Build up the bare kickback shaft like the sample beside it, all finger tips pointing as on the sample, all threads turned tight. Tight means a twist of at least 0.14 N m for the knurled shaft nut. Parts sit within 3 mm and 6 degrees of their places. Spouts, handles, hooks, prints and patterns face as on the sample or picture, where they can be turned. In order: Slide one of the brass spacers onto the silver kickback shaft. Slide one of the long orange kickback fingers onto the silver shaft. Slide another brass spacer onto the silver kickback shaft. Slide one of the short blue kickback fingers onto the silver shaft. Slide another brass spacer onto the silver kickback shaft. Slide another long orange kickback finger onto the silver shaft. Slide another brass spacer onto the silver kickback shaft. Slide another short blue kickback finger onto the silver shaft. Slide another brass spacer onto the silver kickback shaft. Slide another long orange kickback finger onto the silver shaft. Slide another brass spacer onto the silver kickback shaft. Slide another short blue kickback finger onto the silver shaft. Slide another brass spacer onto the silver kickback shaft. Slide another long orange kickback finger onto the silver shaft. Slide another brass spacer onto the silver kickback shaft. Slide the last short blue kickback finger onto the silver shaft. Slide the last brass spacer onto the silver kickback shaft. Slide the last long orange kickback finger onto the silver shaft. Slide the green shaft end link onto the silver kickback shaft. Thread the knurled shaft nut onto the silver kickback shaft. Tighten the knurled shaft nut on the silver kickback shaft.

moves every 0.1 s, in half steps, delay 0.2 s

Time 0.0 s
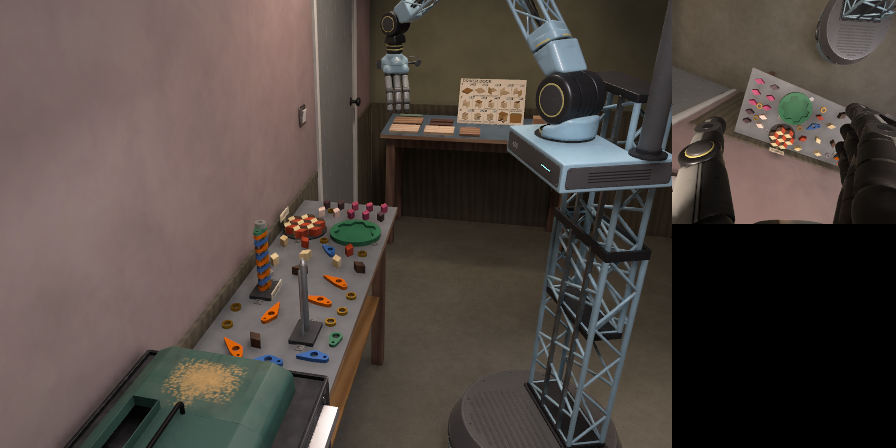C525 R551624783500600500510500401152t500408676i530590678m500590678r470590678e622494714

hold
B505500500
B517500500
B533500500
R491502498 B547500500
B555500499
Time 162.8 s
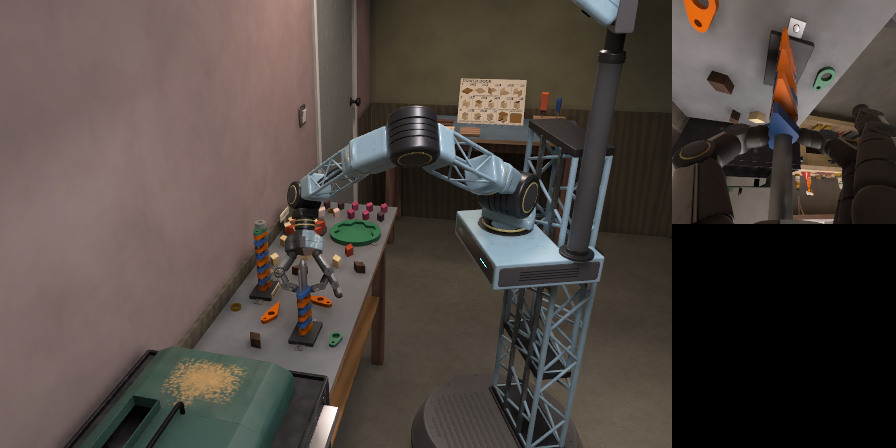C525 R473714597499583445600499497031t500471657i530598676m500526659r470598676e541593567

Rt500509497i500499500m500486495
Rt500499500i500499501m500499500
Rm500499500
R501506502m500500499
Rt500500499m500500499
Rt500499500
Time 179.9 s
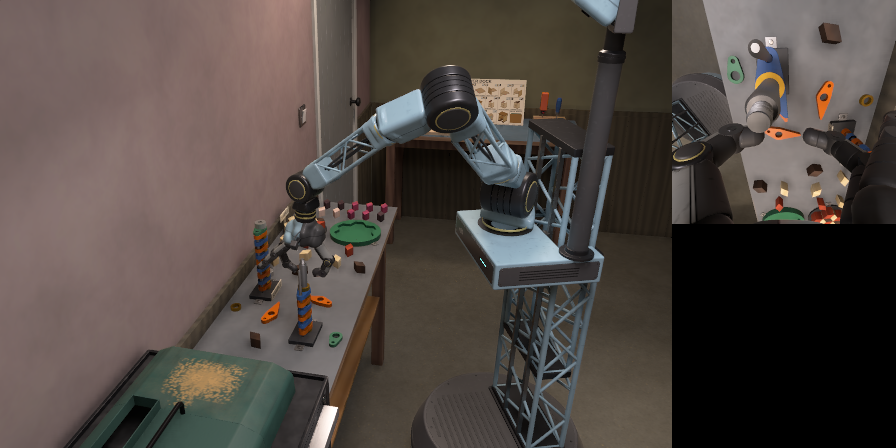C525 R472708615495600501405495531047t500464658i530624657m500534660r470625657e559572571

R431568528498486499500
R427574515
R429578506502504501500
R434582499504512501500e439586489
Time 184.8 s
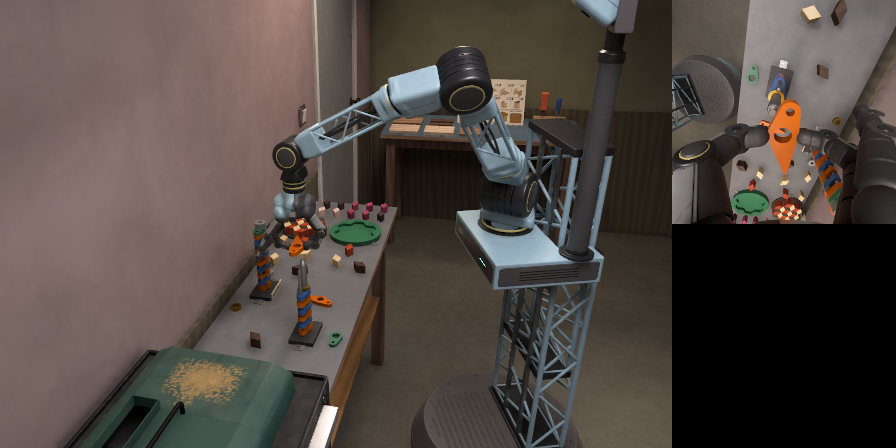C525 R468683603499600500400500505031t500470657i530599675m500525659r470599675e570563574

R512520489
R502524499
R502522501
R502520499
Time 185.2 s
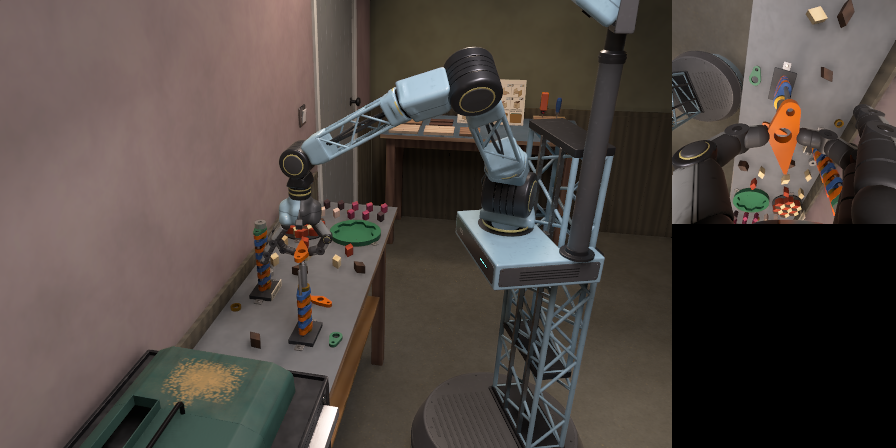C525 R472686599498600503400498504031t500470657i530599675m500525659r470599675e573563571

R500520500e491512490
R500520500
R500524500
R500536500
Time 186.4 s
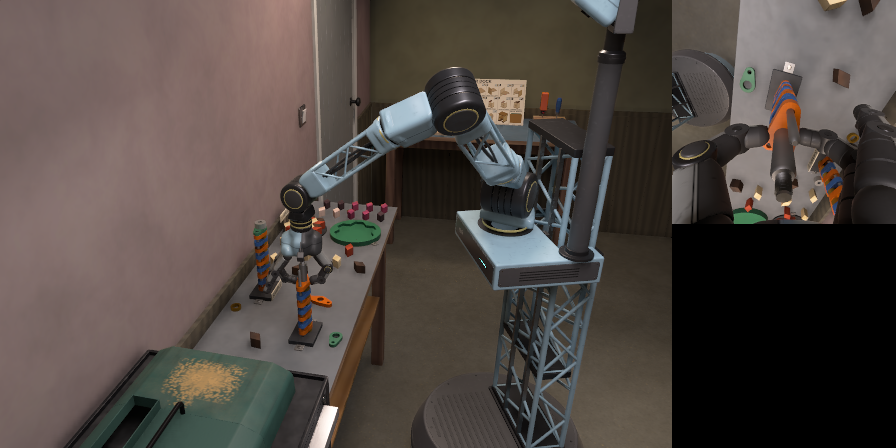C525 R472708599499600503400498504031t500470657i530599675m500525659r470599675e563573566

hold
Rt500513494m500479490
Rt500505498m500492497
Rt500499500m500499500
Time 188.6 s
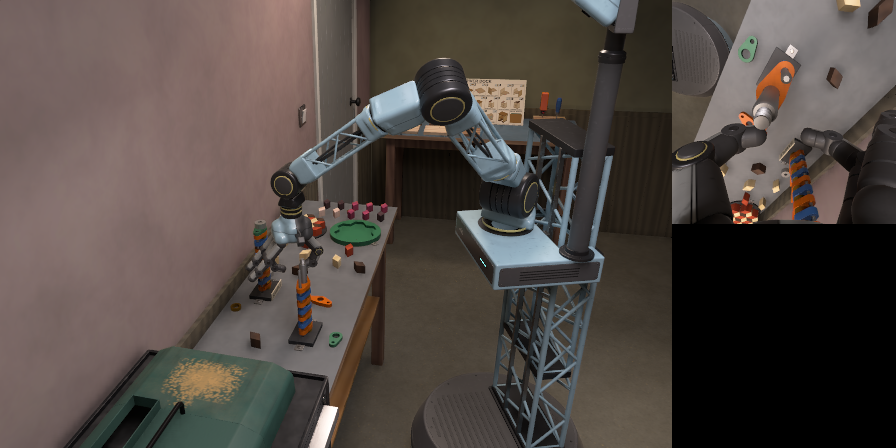C525 R463702609498600503406499467041t500467657i530622660m500531660r470621660e556570577

R417570522501444504500e422554535
R417572524501446504500r500504496
R417574522502446506500
R417574524502446508500
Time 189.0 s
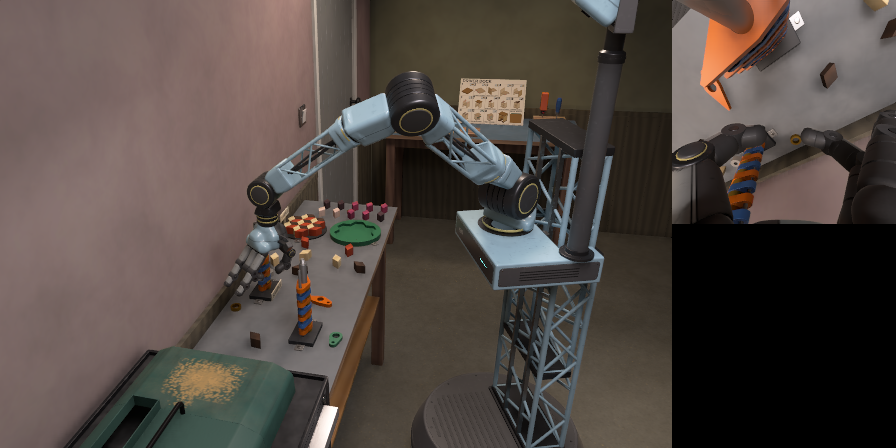C525 R442714615496600504431500428041t500467657i530622659m500531660r470621660e536583586

R423574530500446508500
R429576537500448508500
R437576550498452509500e441556565
R446576555498456509500e445554568
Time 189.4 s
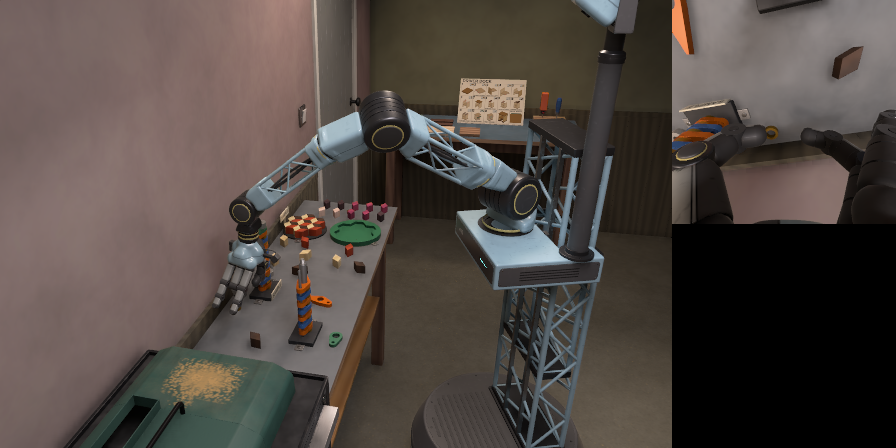C525 R428727619492600503459499409041t500467657i530622659m500531660r470621660e525592594

R462568551498468507500
R476556542499480504500
R488542524499490504500
R496530509
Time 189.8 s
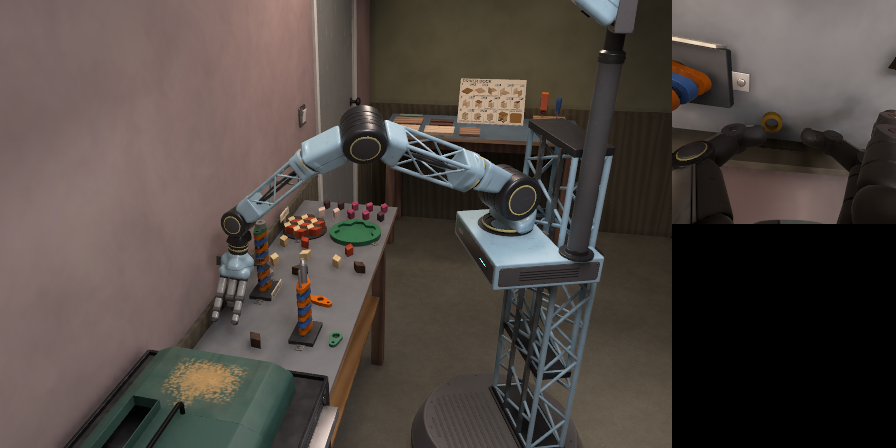C525 R416743630488599499489497401041t500467657i530622659m500531660r470621660e513603608

R501516502
hold
hold
hold
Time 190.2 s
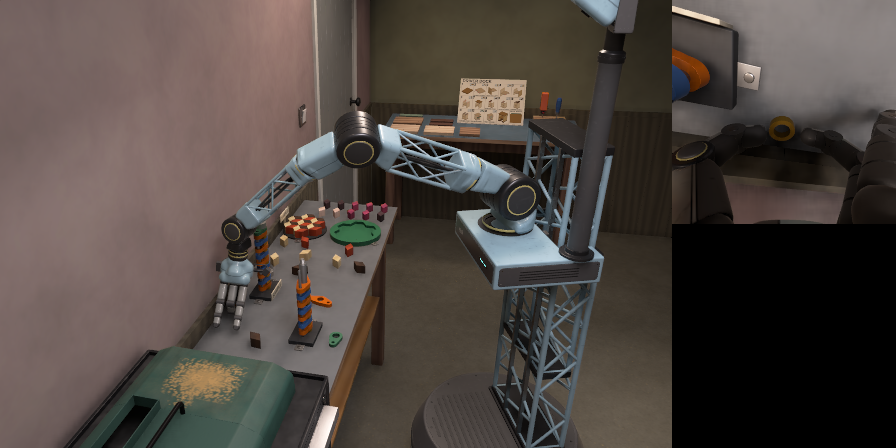C525 R414749633487599498494497400041t500467657i530622660m500531660r470621660e510607612

Rt500502501i500503497m500498500r500503497
Rt500506501m500495500
R501498502m500495500
Rm500495500
Rt500503500m500495500
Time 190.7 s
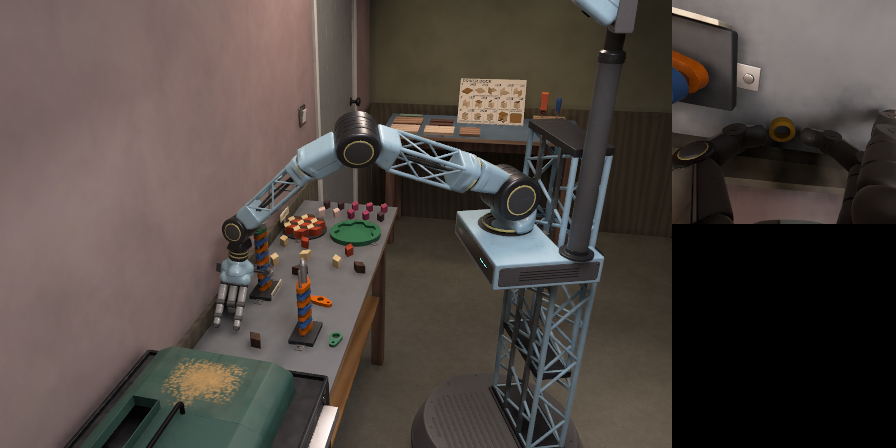C525 R415749633486599498493497400037t500468658i530621660m500529660r470621661e510607612

Rt500503500m500495500
Rt500503499m500495500
Rt500504499m500495500
Rt500499499m500499500
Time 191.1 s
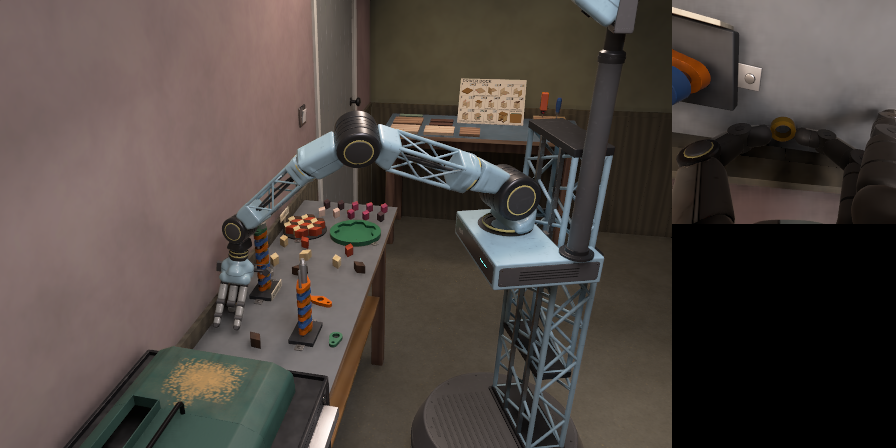C525 R415749633486599498493497400025t500473659i530621660m500522660r470620661e510607612

Rt500502498i500502498m500495497r500503497
R501492498t500505496i500498501m500489494r500499500
R503480495t500508496i500495504m500486493r500495504
R512462482500506500500i500494505r500494505
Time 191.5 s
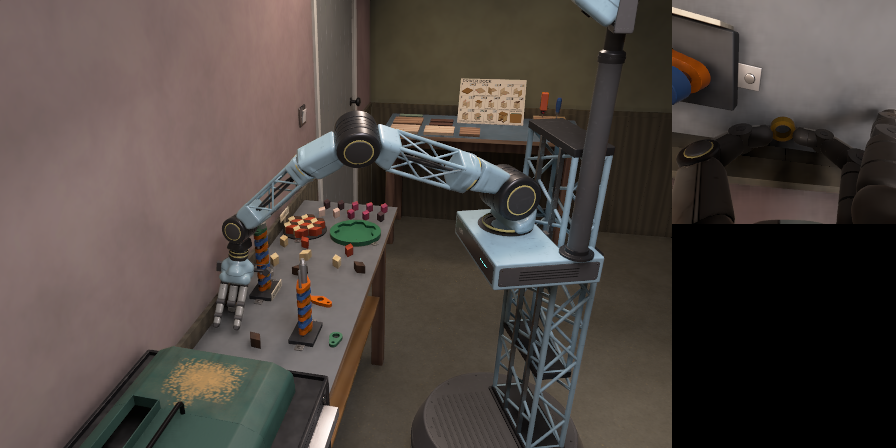C525 R415749633487599498493497400024t500474658i530620661m500521660r470619662e511607612

R521448468500516500500t500510496i500495504m500485493r500495503
R535432452502528499500i500496503r500497502e543450437
R545422445501538498500r500497502e555446419
R557416448501544498500i500497502r500494504
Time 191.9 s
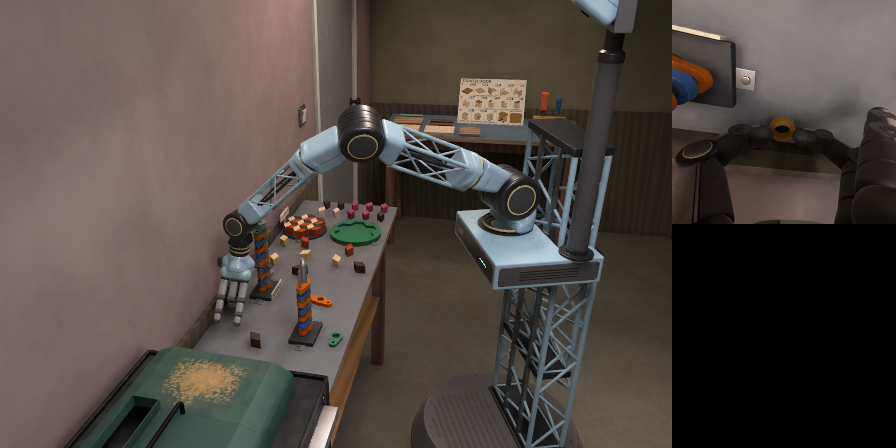C525 R417743630486599498488497401023t500473658i530612667m500520660r470611668e514602609

R561416457501550498500
R566416466501554498500
R569416470501554498500e575452433
R571416473501554498500e578456434
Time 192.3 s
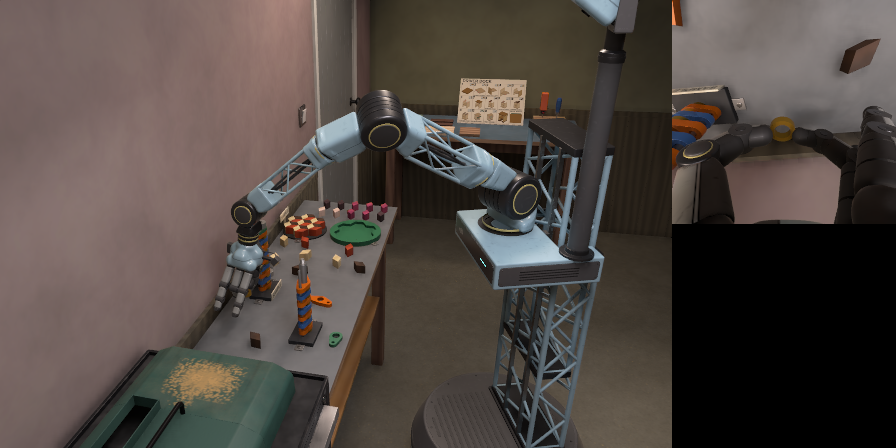C525 R429724619487599504455497411023t500474658i530608670m500520660r470605672e530586590

R572418475501554498500
R572418475501556498500
R572418475501556498500
R571416473501554498500e579470453
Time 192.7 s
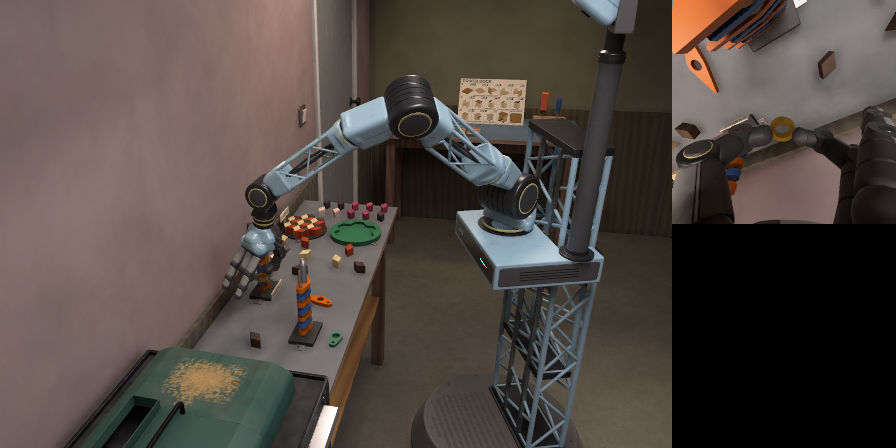C525 R444707614490599508424498435023t500474658i530608670m500520660r470604672e547576579

R571418473501554496500
R570424469501556496500
R570434467501556498500
R561458463503548497500
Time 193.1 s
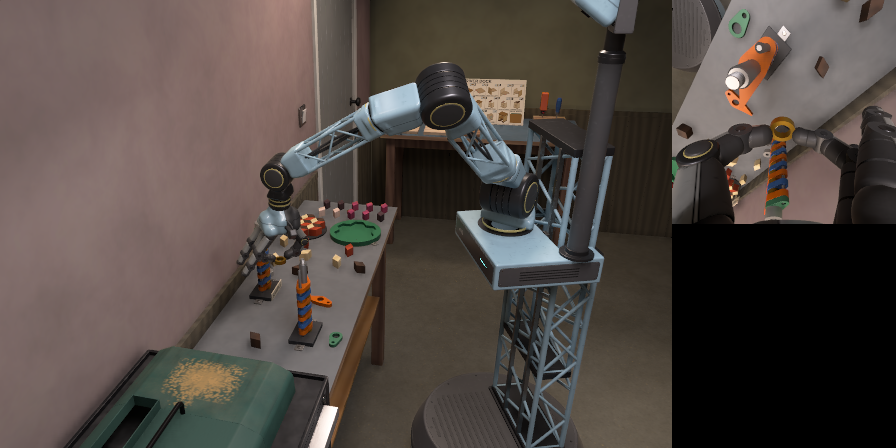C525 R457692609494599511407498464023t500474658i530608670m500520660r470604672e560571572

R548484461503540497500e540510456
R529502468501528498500e523516463
R517506477501518498500
R508504490
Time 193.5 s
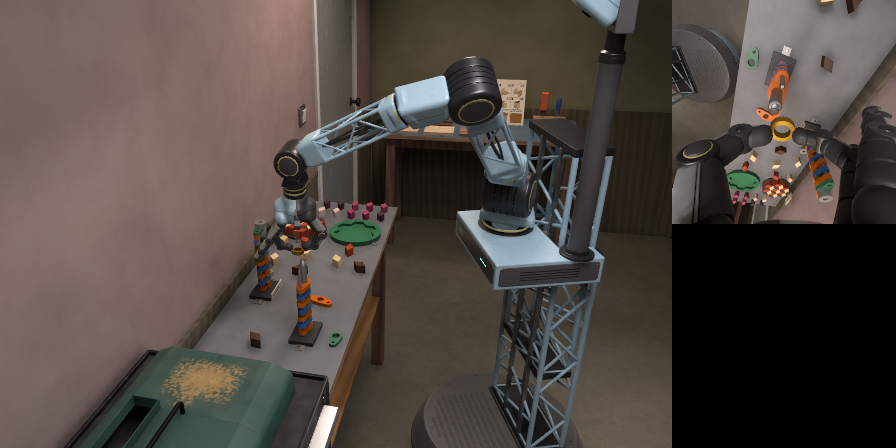C525 R469683602499599514400499498023t500474658i530608670m500520660r470604672e573568565

hold
hold
R501500502
hold
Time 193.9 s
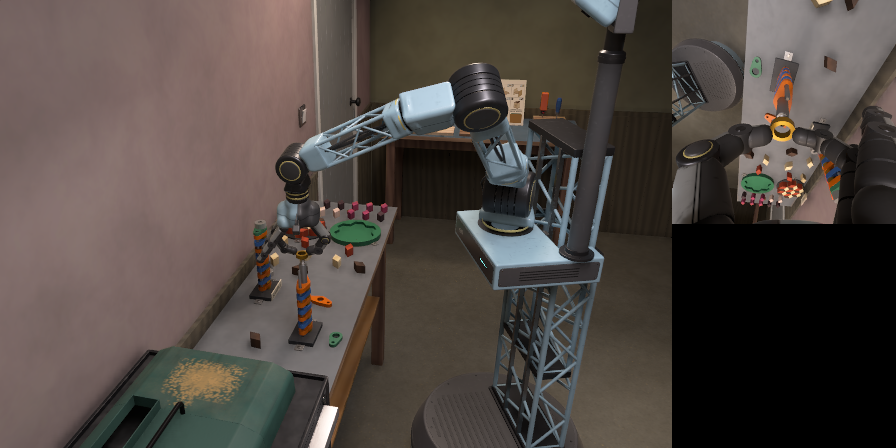C525 R472684599501599514400500506023t500474658i530608670m500520660r470604672e574570562

R500508500
R500516500
R502522499
R502522501
R501520502
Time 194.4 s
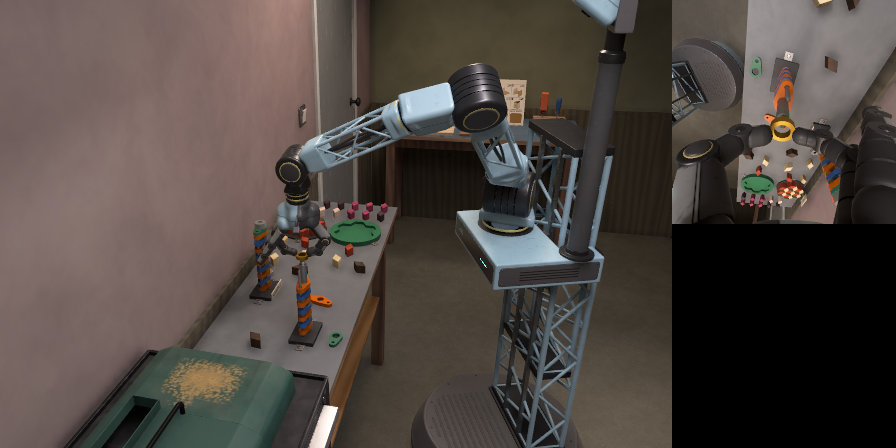C525 R472685599501599514400500506023t500474658i530608670m500520660r470604672e574571561

R499522502
R500528500
R502538499
R500548500e483524484
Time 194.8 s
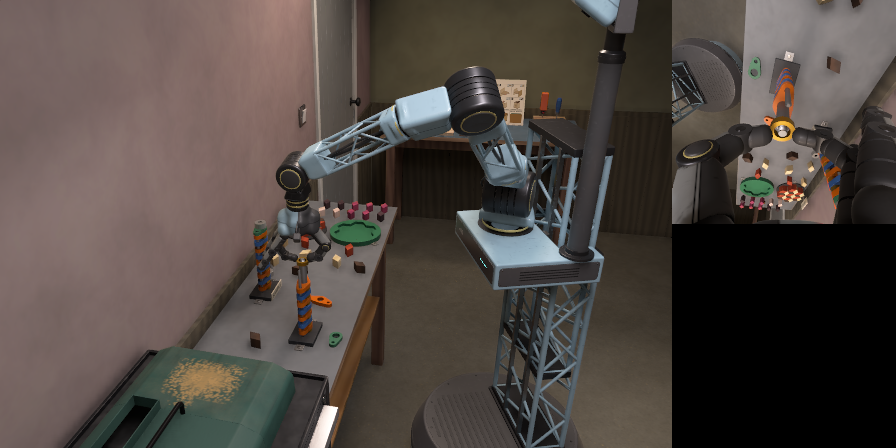C525 R472690599501599514400500506023t500474658i530608670m500520660r470604672e572572561

R500554500e481528482
R500546500e484524488
R501532502e488514495
R501516502e495506497
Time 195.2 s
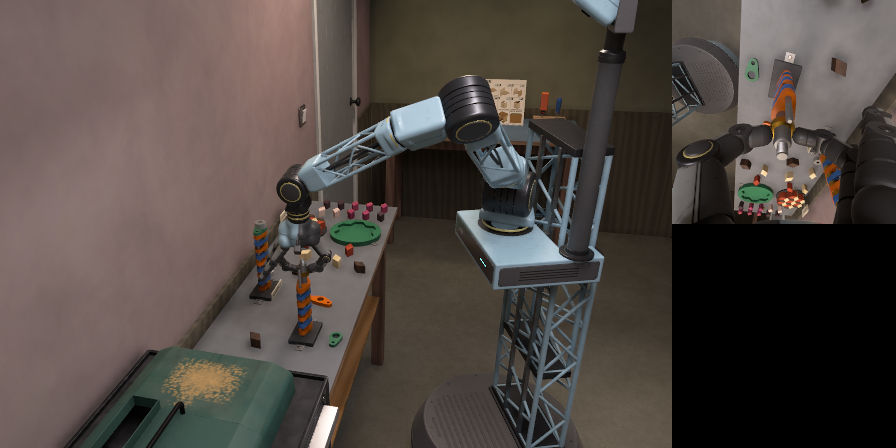C525 R472699599501599514400500506023t500474658i530608670m500521660r470604672e569576558

Re498500501
hold
hold
Rt500507496i500499500m500488494
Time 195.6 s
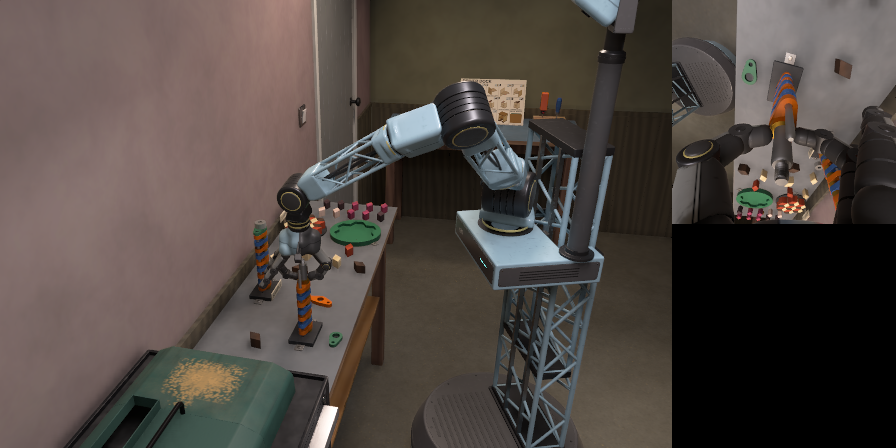C525 R472704599501599514400500506023t500474658i530608670m500520660r470604672e567578558

Rt500503499i500499500m500496498
Rt500499500i500501500m500501500
hold
Rt500498500
Rt500497500i500504497m500504500r500506496
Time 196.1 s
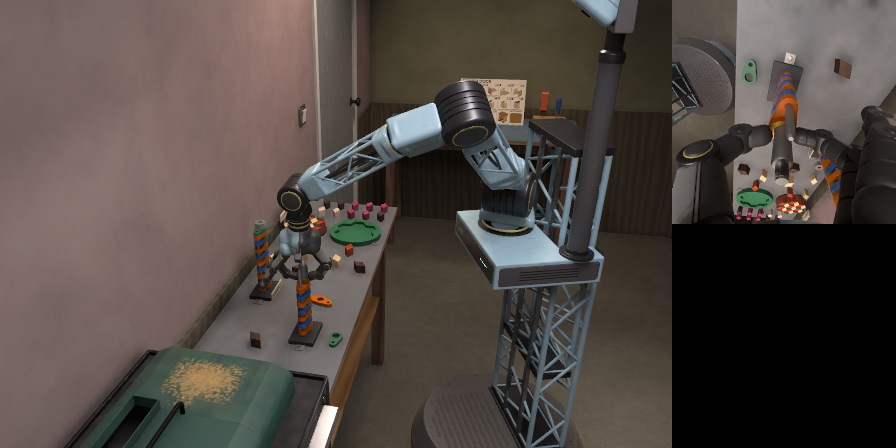C525 R472704599501599514400500506023t500474659i530607670m500521660r470604672e567578558

Rt500495500i500510493m500507500r500511492
Rt500492500i500511491m500510500r500515489
Rt500492500i500511491m500510500r500512491
Rr500509492
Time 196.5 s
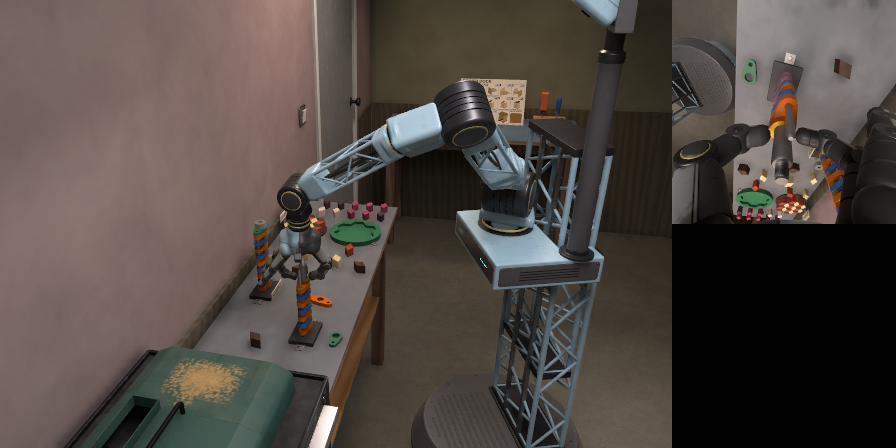C525 R472704599501599514400500506032t500470658i530614666m500526660r470612667e567578558

Rt500497500i500505496r500505495
Ri500503498r500504497
R499500496
R495504481
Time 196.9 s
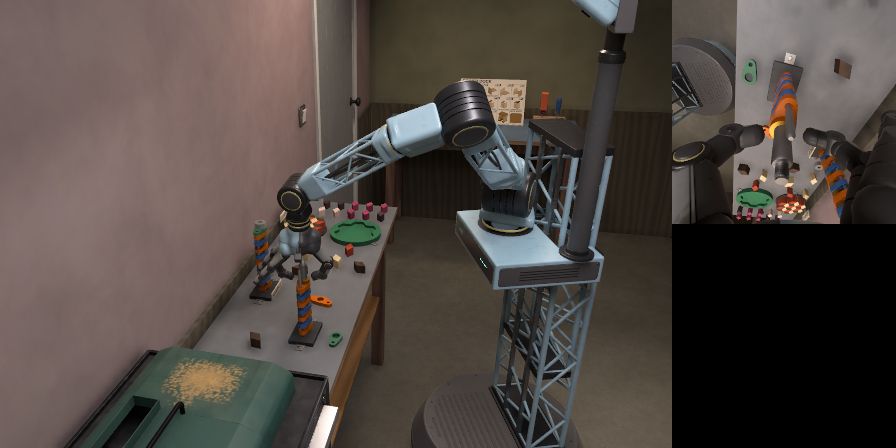C525 R472704599501599514400500506047t500464658i530624658m500534661r470623658e567578558

R491508459498498499500i500501499
R492516432493494498500
R498524414491492496500
R513534408488488495500e501512489
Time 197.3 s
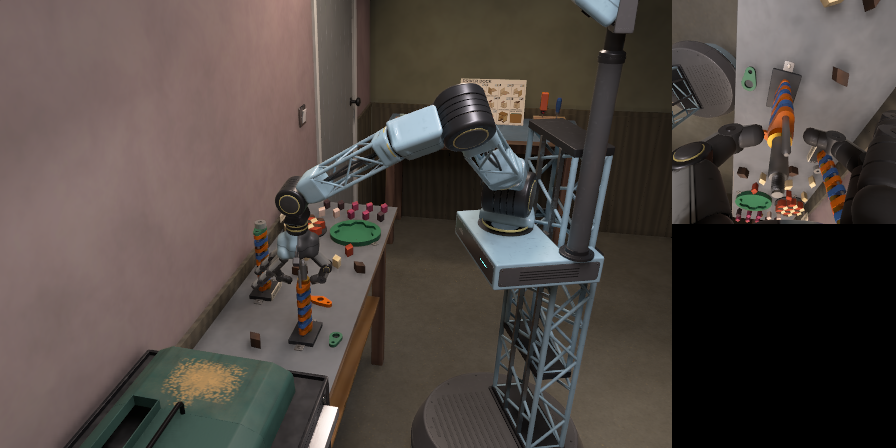C525 R471705593501599513400501505048t500463658i530623658m500534661r470625657e567579557

R526544409486484493500e502508491
R539552413481480492500e499502498
R545554418481480492500
R547556419481478491500
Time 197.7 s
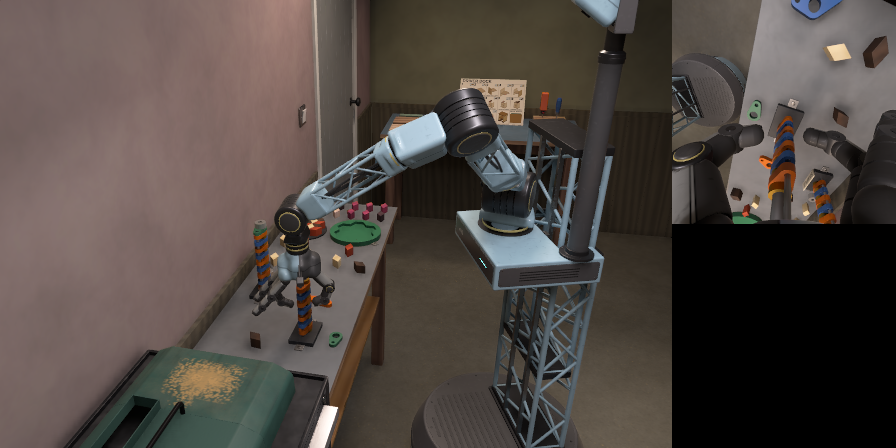C525 R474713574505600505400505495048t500463658i530623658m500534661r470625657e567582554

R547554419481478491500
R548556421480478489500e484512500
R548556423482480488500e482522494
R546558422482480488500e479526491
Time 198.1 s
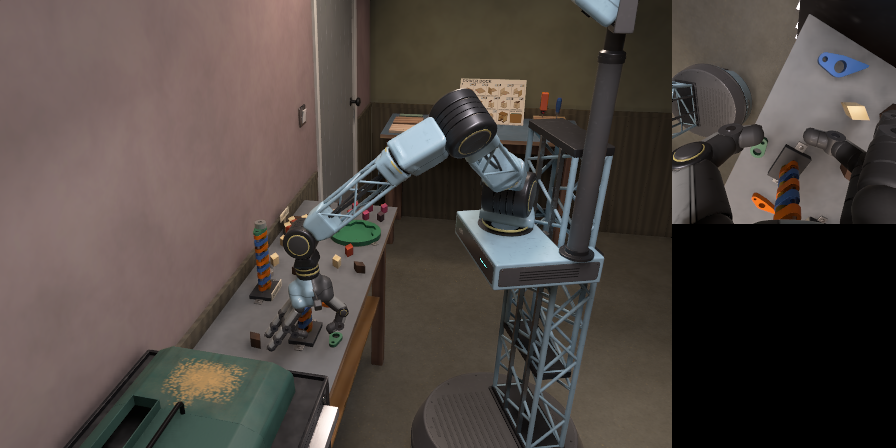C525 R484724557511599494403510479048t500463658i530623658m500534661r470625657e566582555

R541556427485480490500
R533552446487484491500
R523548463492490494500
R509536481495496495500
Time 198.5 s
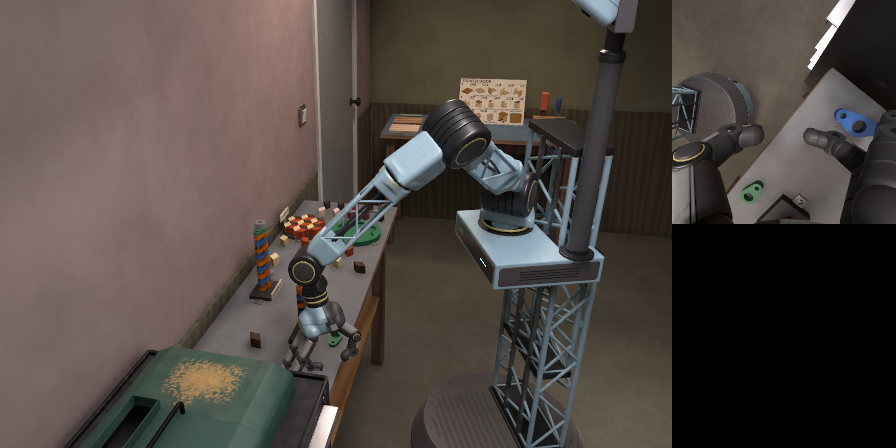C525 R494737540522597486409515462048t500463658i530623658m500534661r470624657e561589552

R504526493
R500514500498500501500
hold
hold
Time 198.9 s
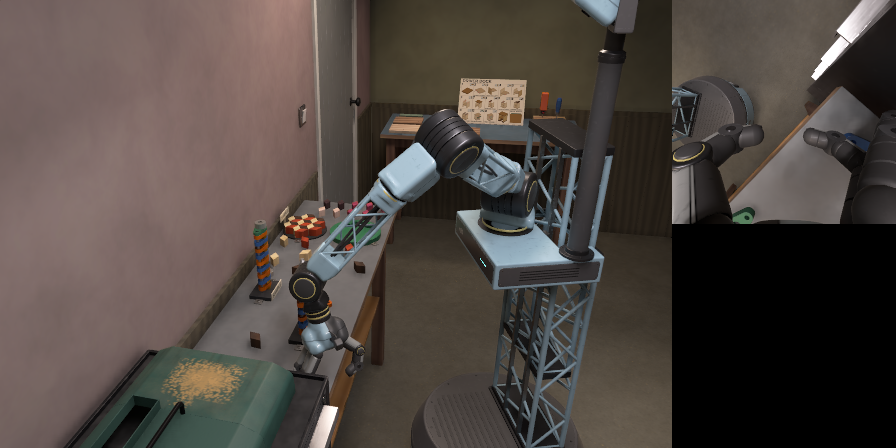C525 R496743537524596484410516460048t500463658i530623658m500534661r470625657e558592552

hold
R506500515
R514500529e502492506
R518498539e503488510
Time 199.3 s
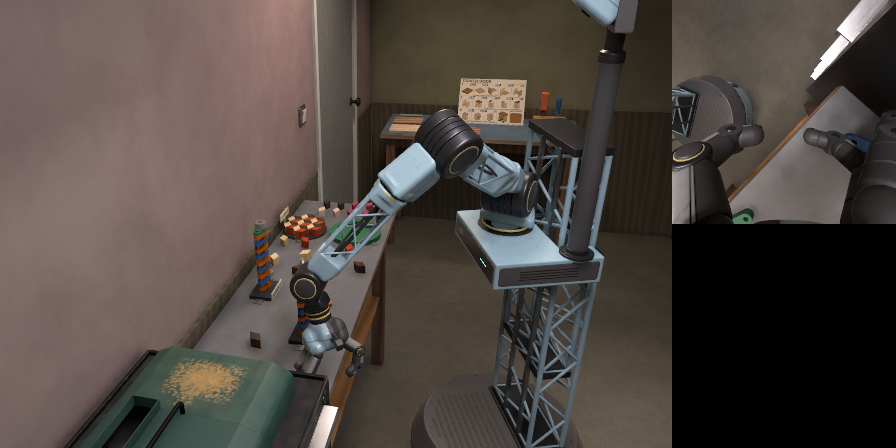C525 R496743538523596484410515460048t500463658i530623658m500534661r470625657e558592552

R516498537e501488510
R512498530
R510498522
R505486511
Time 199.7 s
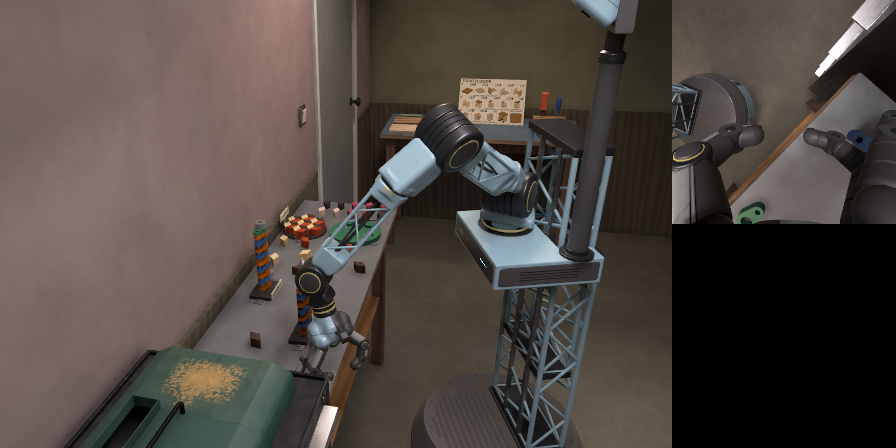C525 R499743546523596484410515460048t500463658i530623658m500534661r470625656e558589554

R501472504
R500462500
R502466499
R500480500
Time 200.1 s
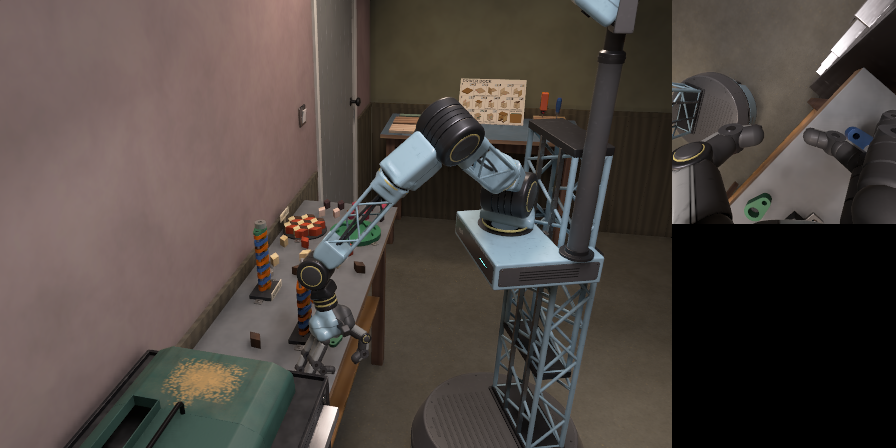C525 R500739547523596484410515460048t500463658i530623658m500534661r470625657e559587555

R500492500
hold
hold
R496500501502514501500e508504492
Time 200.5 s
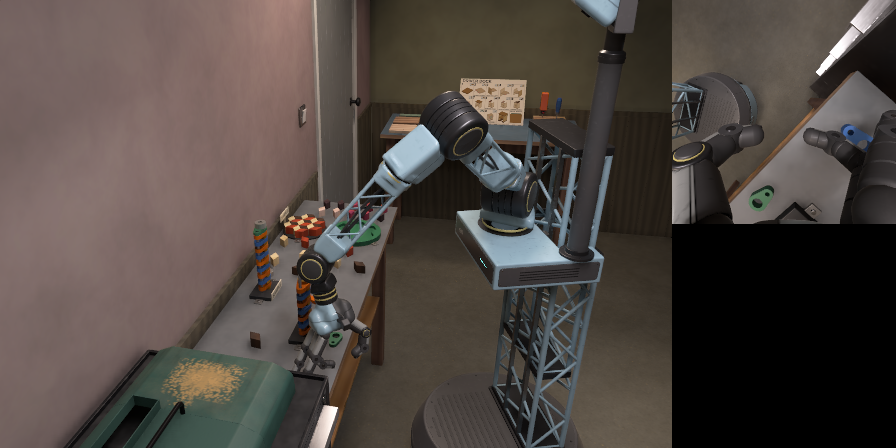C525 R500736547524596484410515460048t500463658i530623658m500534661r470625657e561584557

R490500501505530505500
R484502500510548508500
R479502497515562509500e535510466
R475504498519570508500e542520454
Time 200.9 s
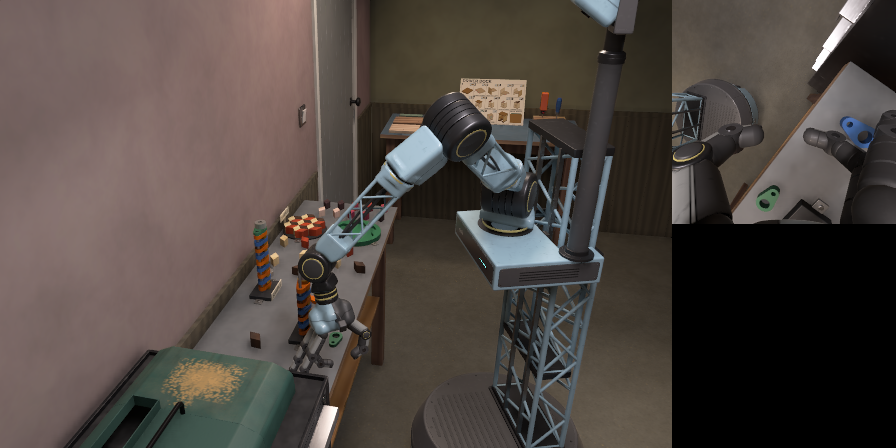C525 R499736547519597484405515473048t500463658i530623658m500534661r470625657e563584555

R474504496520572507500e544532447
R472506497520572505500e540544446
R470508495519572501500e533554444
R468510496520572499500e521564447
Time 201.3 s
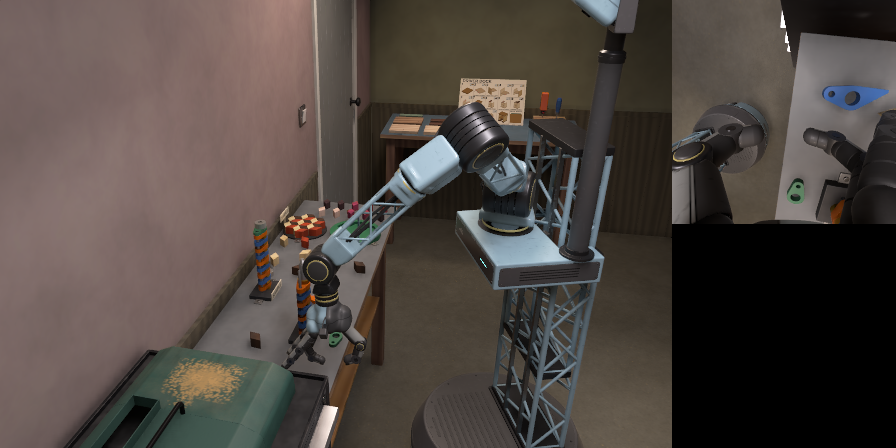C525 R493737547508599490404510524048t500463658i530623658m500534661r470625657e570588547

R468512496521572494500e508572452
R466514497521572492500e494578460
R464514497518574489500e480578470
R462516496515574488500e462580481
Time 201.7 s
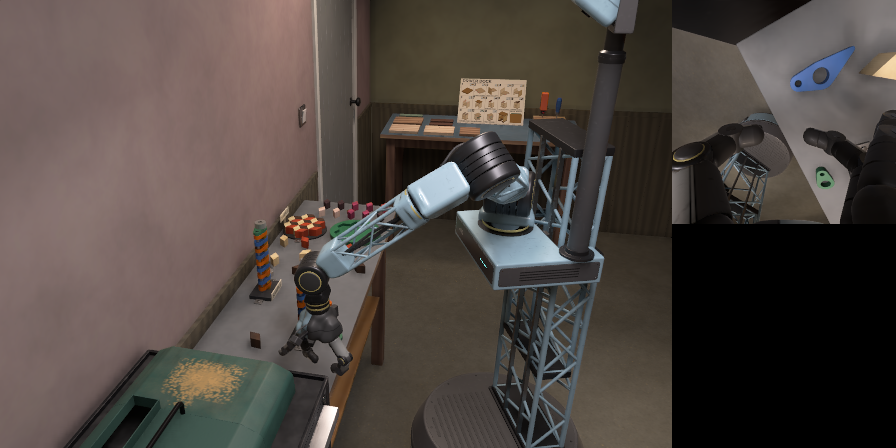C525 R486739546509600503434504575048t500463658i530623658m500534661r470625657e574605535

R462516498515574486500
R462518496514574482500
R460518496509576481500e425564520
R459518492505574480500
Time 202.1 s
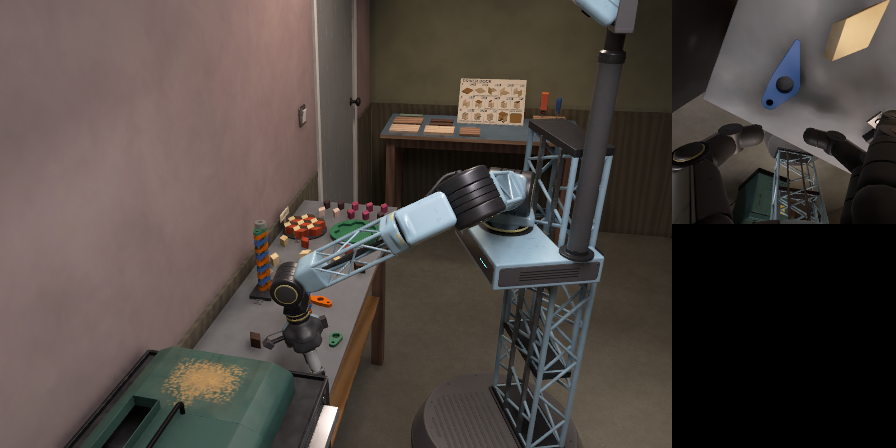C525 R479742545519598507475498597048t500463658i530623658m500534661r470625657e568617532

R462518487503568481500
R467520484502556483500
R473526484498542486500
R484528488498526492500e469530516
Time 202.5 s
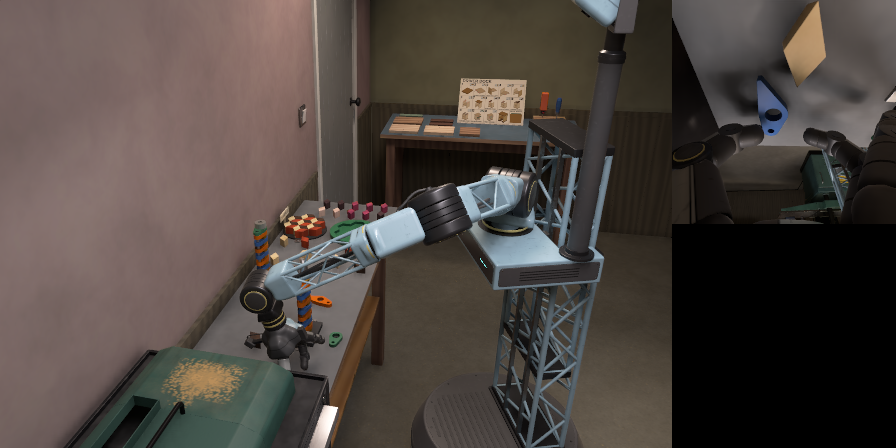C525 R471746543534594499524493597048t500463658i530623658m500534661r470625657e553628537

R493524496e485522506
R499514498498502501500e496514499
Re496504501
R501508502
